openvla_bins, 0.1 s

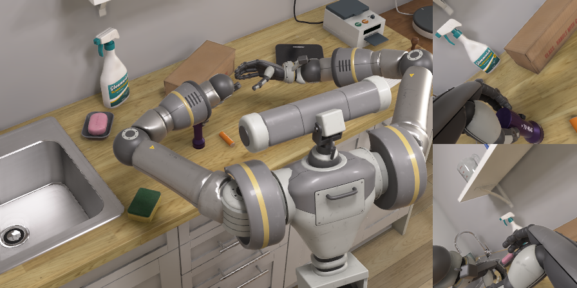R 87 -186 1864, -75 54 -37, -66 -62 43, 62, tips 13 2 105, 18 77 105, 3 77 105, -10 77 102, -24 79 90. L -53 -71 1912, 1 74 67, 76 43 -49, 26, tips 13 -21 104, 20 -58 105, 5 -60 105, -8 -33 51, -17 -33 46. Camera 1335, -1 -74 -67

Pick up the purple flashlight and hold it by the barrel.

128 128 128 128 128 128 197 128 128 128 128 128 128 128 128 128 128 128 128 128 128 128 129 121 121 128 131 130 35 128 128 128 128 128 128 128 128 128 128 128 127 128 128 128
